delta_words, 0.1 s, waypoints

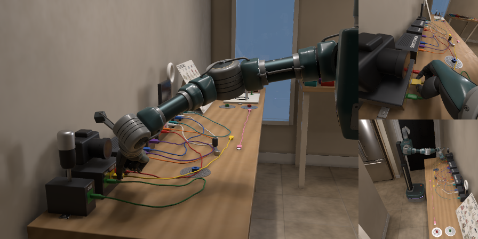R -181 399 1044, -45 87 20, 38 -2 93, 0, tips 7 40 121, 15 64 125, 7 45 62, -10 43 56, -22 42 51. Base. Camera 454, 0 23 97, 100 2 0

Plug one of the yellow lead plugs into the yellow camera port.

R left 9 down 1 near 3 tipnear 1 cw 1 tipleft 1t512529486i508462480m500499501r501500500l500500500 B500500500
